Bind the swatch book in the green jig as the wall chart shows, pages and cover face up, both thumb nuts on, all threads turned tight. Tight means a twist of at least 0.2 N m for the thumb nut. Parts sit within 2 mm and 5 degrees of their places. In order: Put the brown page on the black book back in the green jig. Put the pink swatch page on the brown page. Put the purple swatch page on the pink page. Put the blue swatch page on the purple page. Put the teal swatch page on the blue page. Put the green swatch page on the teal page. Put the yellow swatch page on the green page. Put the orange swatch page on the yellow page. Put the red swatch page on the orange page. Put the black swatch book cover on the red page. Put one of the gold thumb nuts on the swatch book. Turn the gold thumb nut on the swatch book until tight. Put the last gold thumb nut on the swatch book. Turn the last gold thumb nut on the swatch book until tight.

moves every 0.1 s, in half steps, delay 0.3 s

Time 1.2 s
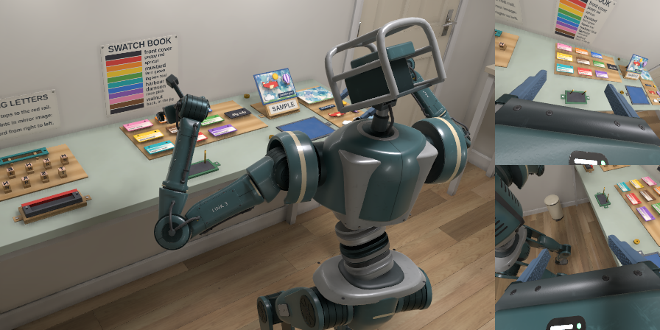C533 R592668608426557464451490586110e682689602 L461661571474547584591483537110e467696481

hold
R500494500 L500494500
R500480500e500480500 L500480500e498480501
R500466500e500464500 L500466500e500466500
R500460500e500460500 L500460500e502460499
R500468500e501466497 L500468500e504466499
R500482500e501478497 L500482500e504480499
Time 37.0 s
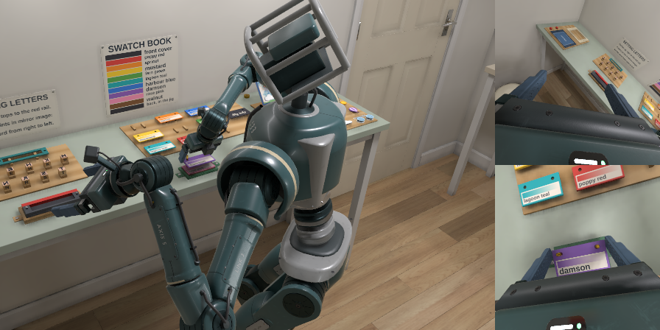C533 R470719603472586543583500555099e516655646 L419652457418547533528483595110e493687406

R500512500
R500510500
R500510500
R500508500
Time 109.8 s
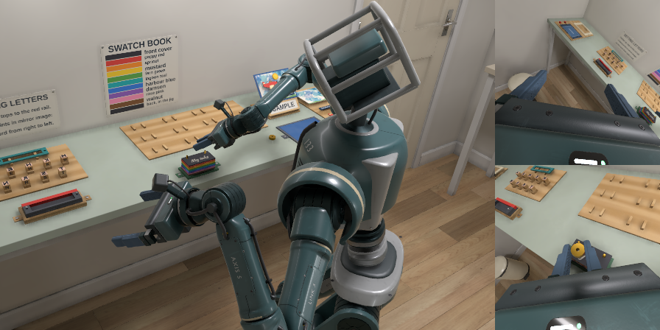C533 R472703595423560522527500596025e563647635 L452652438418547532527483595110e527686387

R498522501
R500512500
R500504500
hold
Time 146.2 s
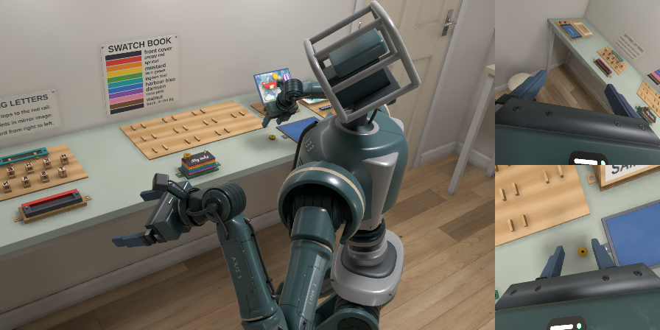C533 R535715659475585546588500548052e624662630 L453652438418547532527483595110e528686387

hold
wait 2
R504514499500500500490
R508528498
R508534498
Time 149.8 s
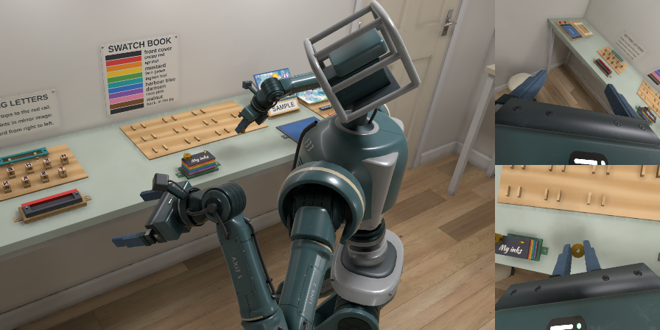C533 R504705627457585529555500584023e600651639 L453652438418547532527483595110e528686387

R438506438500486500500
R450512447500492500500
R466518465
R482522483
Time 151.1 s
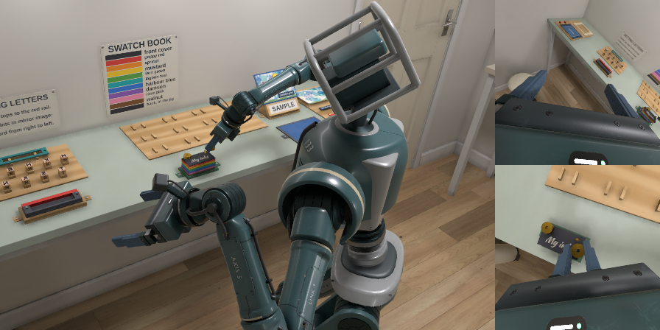C533 R481710605452586520538500593023e567646636 L453652438418547532527483595110e527686387

R490500503
R498500501
hold
R500500500
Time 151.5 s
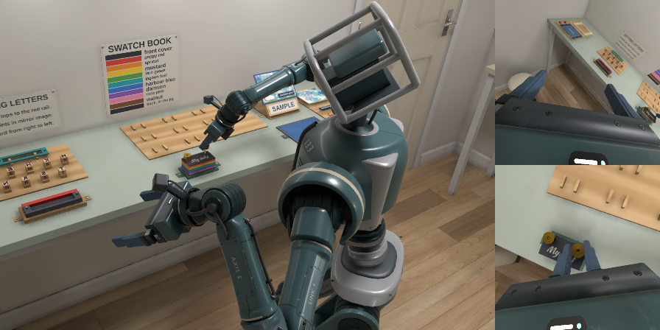C533 R476710607452585520538500593023e565646636 L452652438418547532527483595110e527686387

hold
R500504500
R500508500
R500510500
R500512500
R500512500
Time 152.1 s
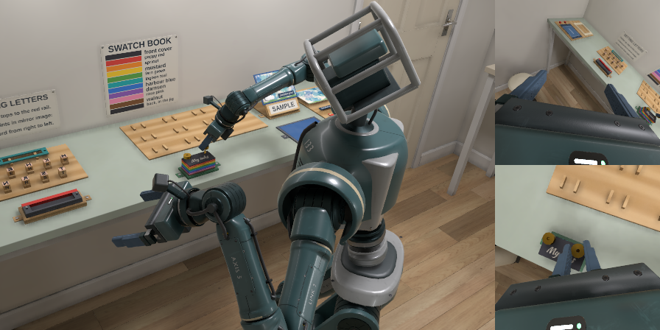C533 R476711607452585520538500593023e564646635 L453652438418547532527483595110e527686387

R500510500
R500510500
R500510500e495498497
hold
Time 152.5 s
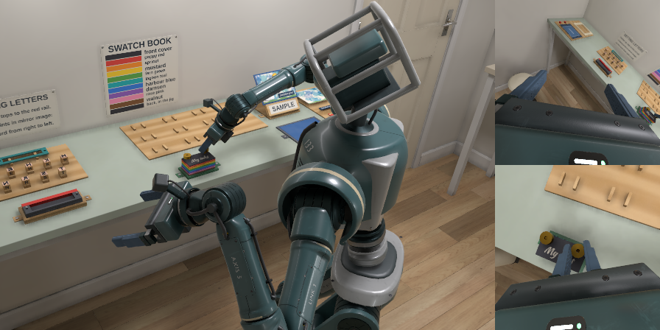C533 R476713607452585520538500593023e564647635 L453652438418547532527483595110e527686387

hold
hold
R500500500500500500500
hold
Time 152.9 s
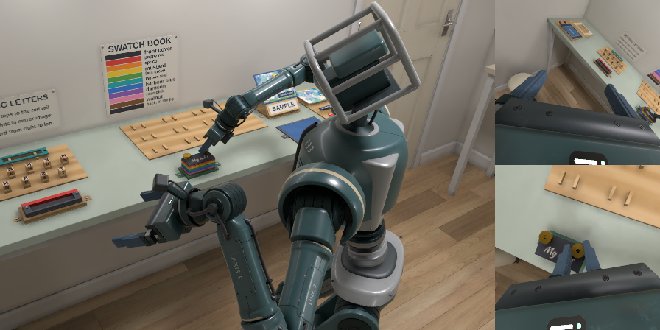C533 R476714607451585520538500593023e564647635 L453652438418547532527483595110e527686387

hold
hold
R498500501500500500514
hold
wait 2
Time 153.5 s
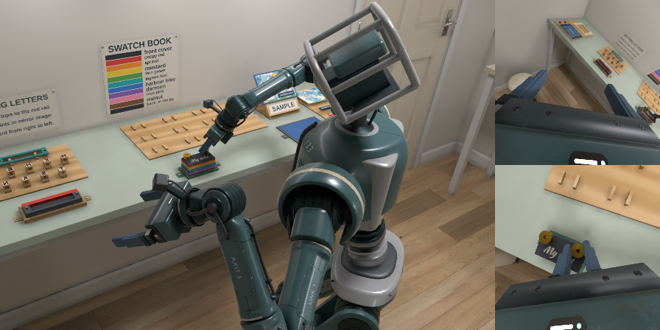C533 R476714607451585520538500593023e564647635 L453652438418547532527483595110e527686387

hold
R502504499498492492500
R502506499494482481500
R502504499493478477500
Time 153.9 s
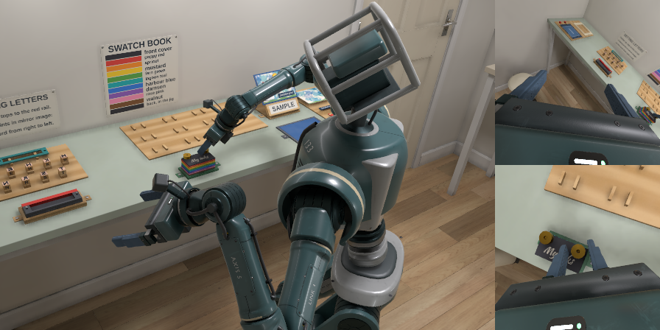C533 R476714607451585520538500593037e564647635 L453652438418547532527483595110e527686387

R502500499495478477500
R502500499497480476500
R501500497495480477500
R504500499497478476500
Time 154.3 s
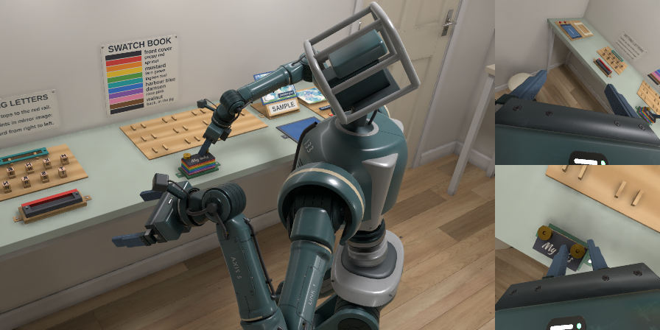C533 R476715607461592510525500597037e563646635 L453652438418547532527483595110e527686387

R504502499498478475500
R502502499499478477500
R502502499499478477500
R504500499501478477500
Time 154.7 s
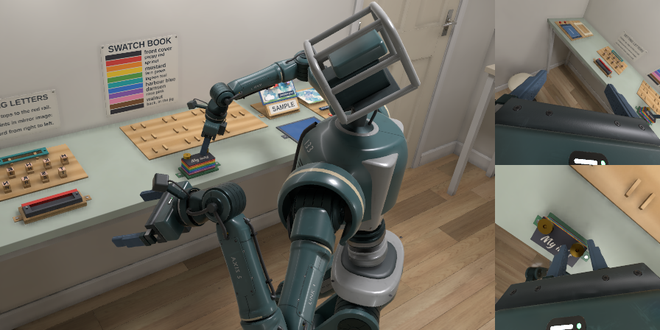C533 R477715607475597503511500599037e558645633 L453652438418547532527483595110e527686387

R504500499501476477500
R502502499502452485500
R501502502500420494500e487502493
R501500502500402500500
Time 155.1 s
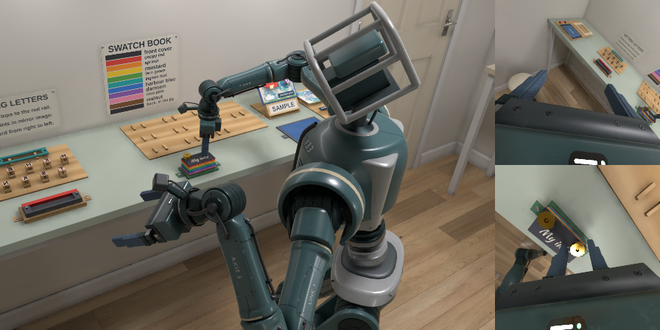C533 R477715606495600500492500600037e551645630 L453652438418547532527483595110e527686387

R500500500500398500500
R500500500500400500500
R498500501498398501500
R500500500498398501500e500500500
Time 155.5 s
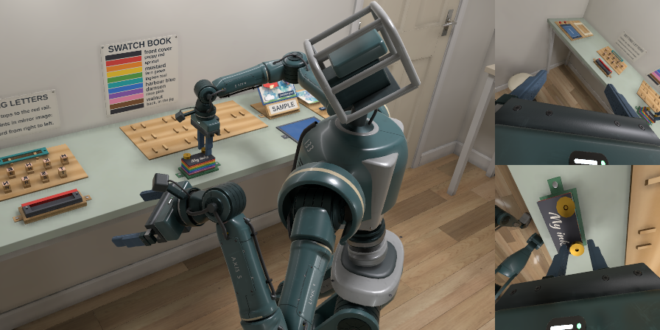C533 R477715606500600500436500577037e548645628 L453652438418547532527483595110e527686387

R500500500500398500500
R500500500500398500500
R500500500499402498500
R501500502499434498500
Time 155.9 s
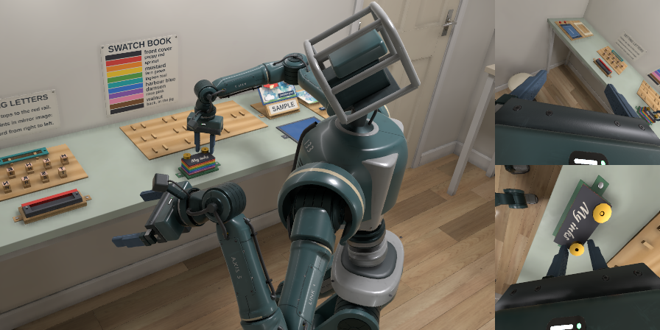C533 R477715606500600500402500519037e548647628 L453652438418547532527483595110e527686387

R500500500498474501500
hold
R499500498500500500500
R499500498500500500475
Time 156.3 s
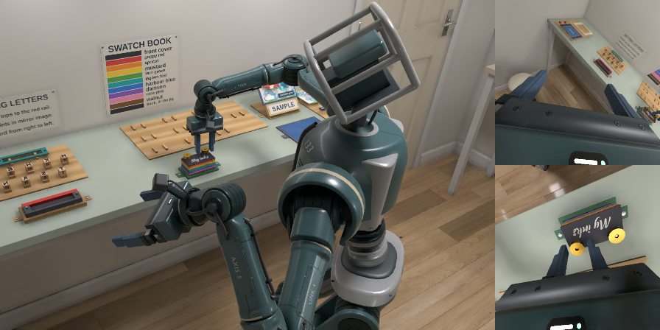C533 R477715606500600500411500454037e548648628 L453652438418547532527483595110e527686387

hold
R502500499
hold
R499500498502502499500
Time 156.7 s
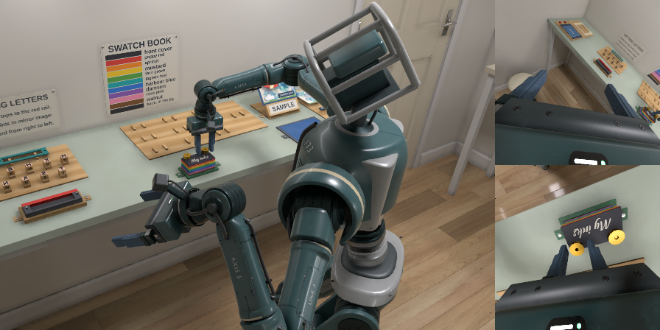C533 R477715606500600500412500452032e548648628 L452652438418547532527483595110e527686387

R499502498502512499500
R500504500500528500500
R500504500500558500500
R500504500502588499500e497490497
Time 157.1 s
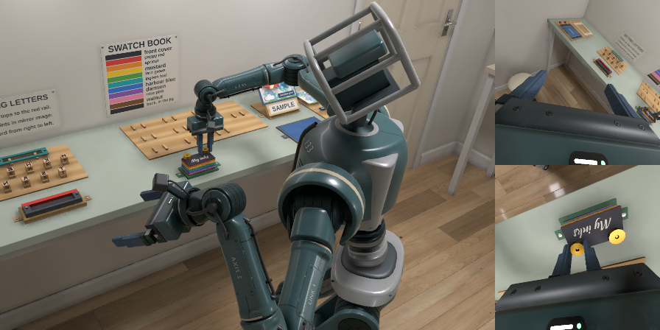C533 R478715606500600500411500454023e548648628 L453652438418547532527483595110e527686387

R500504500502602499500
R500504500502606499500
R498504501503606501500
R498504501503606501500
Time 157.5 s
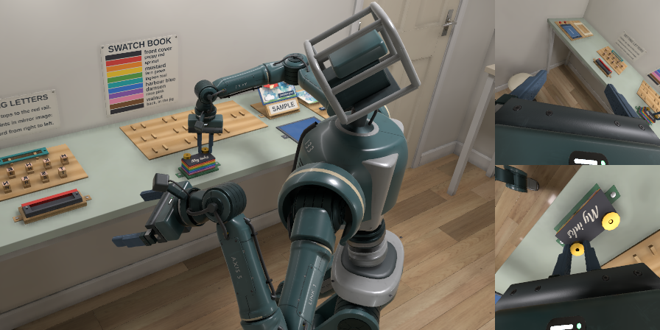C533 R478715606500600500400500503023e548647628 L453652438418547532527483595110e527686387

R498502501501606502500
R498502501501606502500e497488497
R498502501503606501500
R498502501503606501500
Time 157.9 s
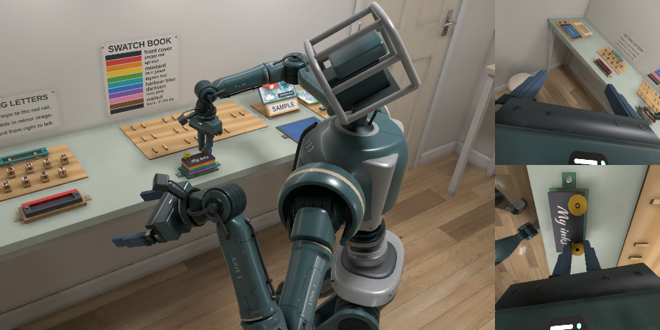C533 R478715606500600500433500575023e548646628 L453652438418547532527483595110e527686387

R498502501503606501500
R498502501503606501500
R498502501503606501500
R498502501503606501500e497490497
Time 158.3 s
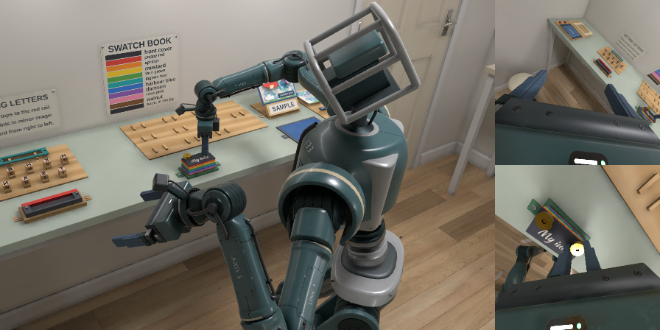C533 R478715606500600500508500600023e548644628 L453652438418547532527483595110e527686387

R498502501503606501500
R498502501502606499500
R498502501502606499500
R500502500502606499500e496488495
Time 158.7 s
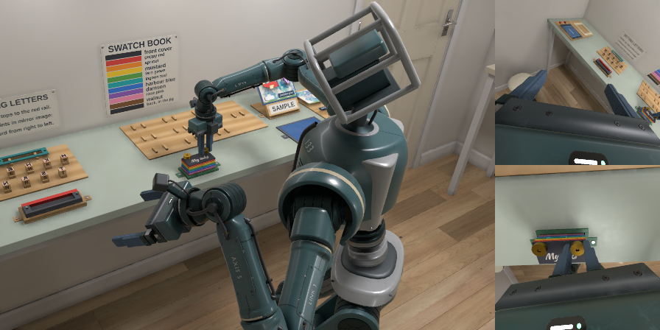C533 R478715606500600500578500563023e548643627 L453652438418547532527483595110e527686387

R500502500502606499500
R500502500502604499500
R500502500502604499500
R500502500502602499500
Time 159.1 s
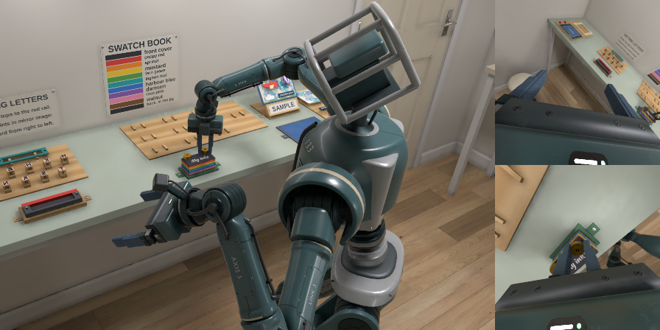C533 R478715606500600499600500497023e547641627 L453652438418547532527483595110e527686387

R500502500502570499500
R500502500502528499500
hold
hold
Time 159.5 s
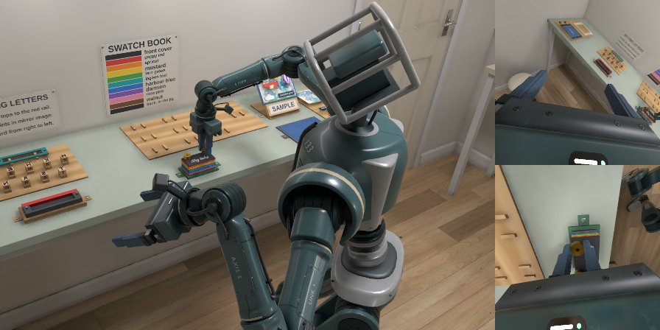C533 R478715606500600500563500422023e547640626 L453652438418547532527483595110e527686387

R500502500500498500513
hold
hold
hold
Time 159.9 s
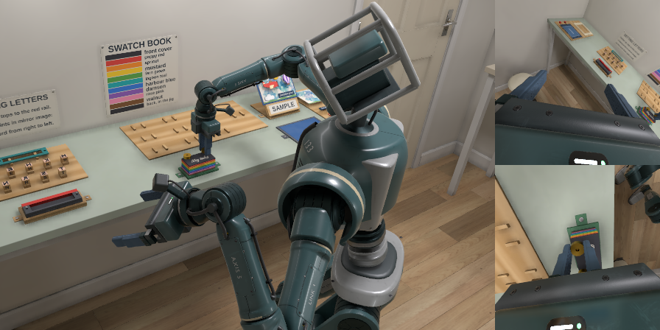C533 R478715606500600500558500419023e547640626 L453652438418547532527483595110e527686387

R500498500500494500500
R500498500500480500500
R498498501500458500500e499494498
R500500500500428500500
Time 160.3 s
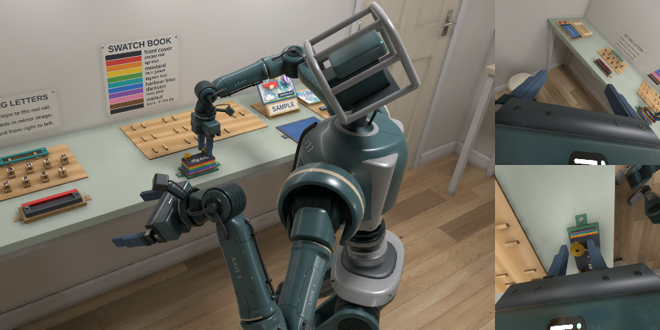C533 R478716606500600500559500419036e547640626 L453652438418547532527483595110e527686387

R500500500500404500500
R500500500499396498500
R500500500497396499500
R500500500498396501500
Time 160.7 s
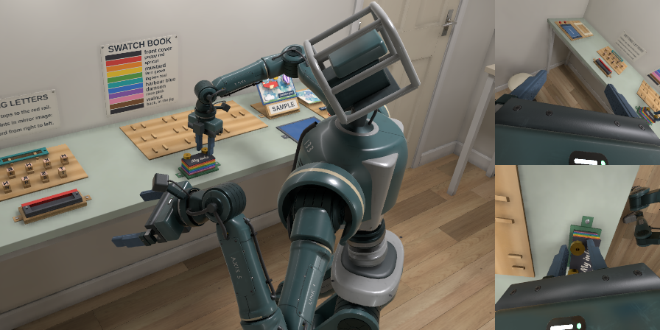C533 R477715606500600500582500443036e547639626 L453652438418547532527483595110e527686387

R501500502500396500500
R500500500500394500500
R500500500499396498500e500502500
R500500500497396499500
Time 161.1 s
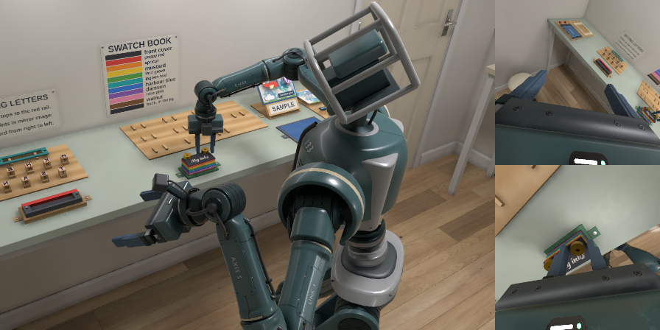C533 R478715606500600500596500528036e547642627 L453652438418547532527483595110e527686387

R498500501498396501500
R500502500500396500500
R500500500500394500500
R500500500497396499500
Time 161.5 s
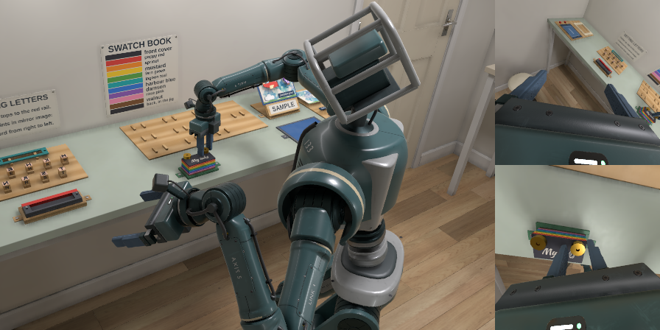C533 R478715606500600500555500584036e547643627 L453652438418547532527483595110e527686387

R500500500497396499500e500500500
R500500500500396500500
R500498500500396500500
R500500500497394499500
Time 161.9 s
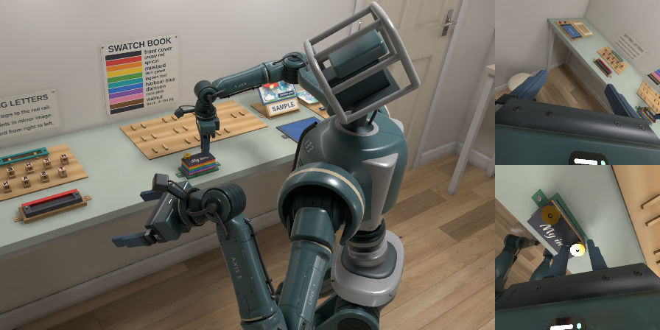C533 R478716606500600500468500595036e548646628 L453652438418547532527483595110e527686387

R500500500497396499500
R500500500500396500500
R500500500500396500500e500500500
R500500500497394499500
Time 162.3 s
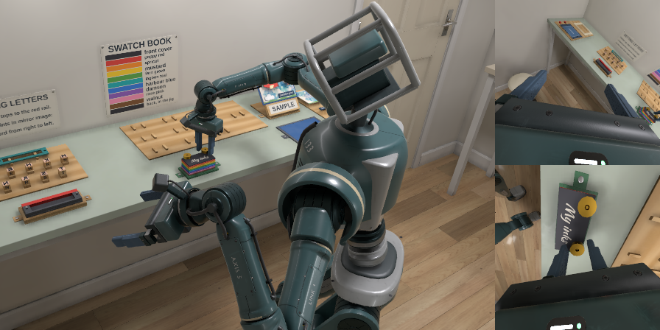C533 R477715606500600500415500552036e548646628 L453652438418547532527483595110e527686387

R500500500497394499500
R500500500500396500500
R500500500500396500500
R500502500499396498500
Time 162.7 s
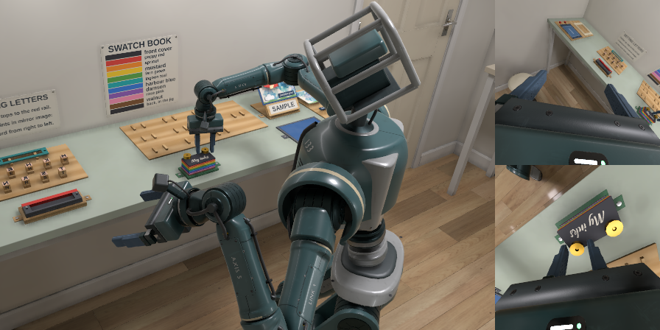C533 R477715606500600500403500474036e548647628 L453652438418547532527483595110e527686387

R500500500499396498500e502496499
R500500500498396501500
R500498500498412501500
R500500500500452500500
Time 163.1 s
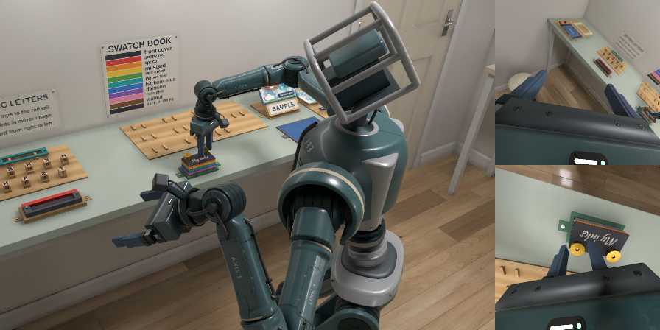C533 R478716606500600500460500408036e548649629 L453652438418547532527483595110e527686387

hold
hold
R500500500500502500476
hold
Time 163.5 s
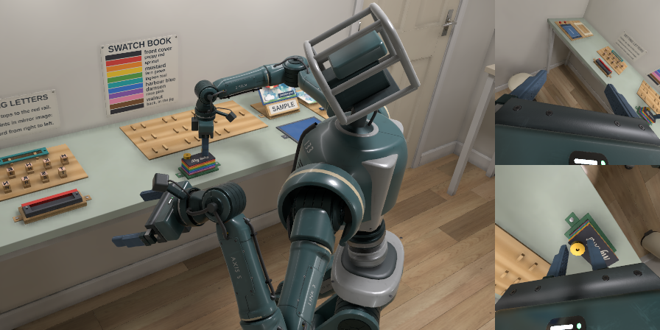C533 R478715606500600500510500401036e549649629 L453652438418547532527483595110e527686387

hold
hold
R500500500500506500500
R500502500500520500500
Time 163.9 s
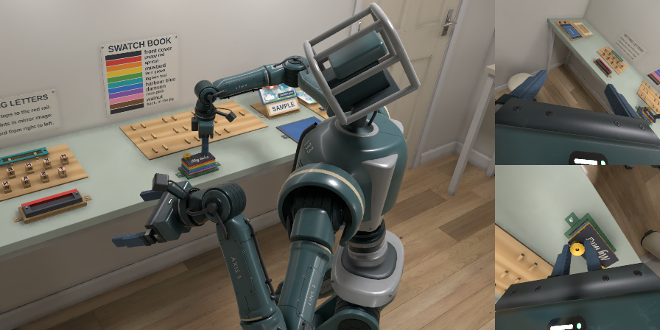C533 R478715606500600500510500400025e549649629 L453652438418547532527483595110e527686387

R500504500500542500500
R500504500500572500500
R500504500502596499500
R500504500502604499500e499490498
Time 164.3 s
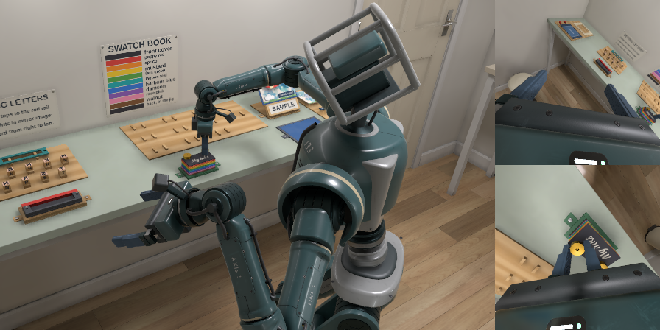C533 R478715606500600500498500400024e549649629 L453652438418547532527483595110e527686387

R500504500502606499500
R500504500503606501500
R500504500503606501500
R500504500502606499500
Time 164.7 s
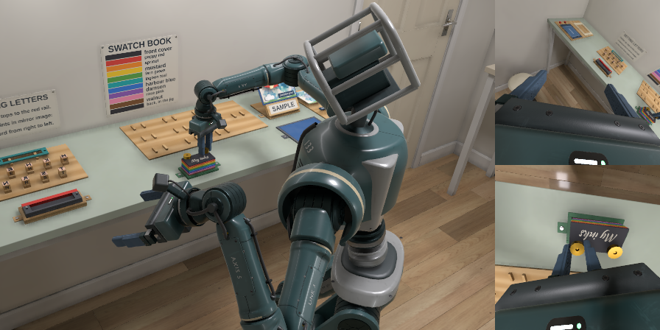C533 R478715606500600500433500426024e548648628 L453652438418547532527483595110e527686387

R499504498500604500500e495496497
R499504498500604500500
R499504498502606499500
R499504498502606499500
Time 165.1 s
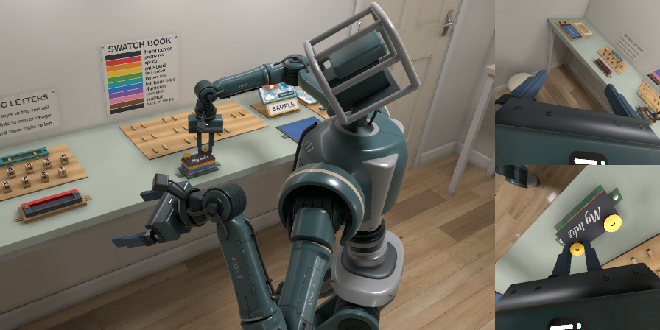C533 R478716606500600500400500497024e548648628 L453652438418547532527483595110e527687387

R497504499503604501500e497490497
R497504499503604501500
R497504499501604502500
R498504501501606502500
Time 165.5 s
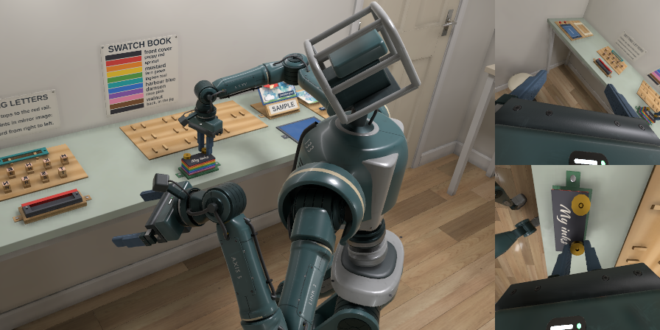C533 R478716606500600500429500570024e548647628 L453652438418547532527483595110e527686387

R498502501503606501500
R498502501503604501500e497490497
R498502501503604501500
R498502501503604501500
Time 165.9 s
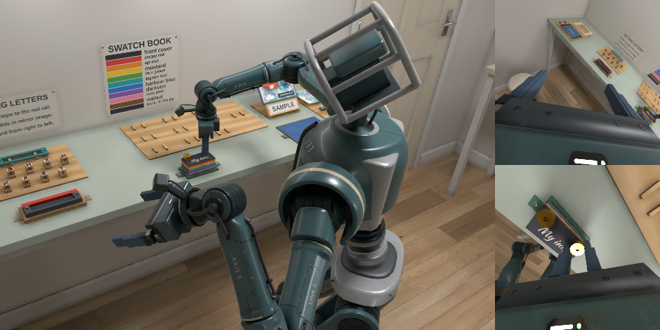C533 R478716606500600500491500600024e548645628 L453652438418547532527483595110e527686387

R498502501503606501500
R498502501503606501500e496486495
R498502501502606499500
R498502501502604499500
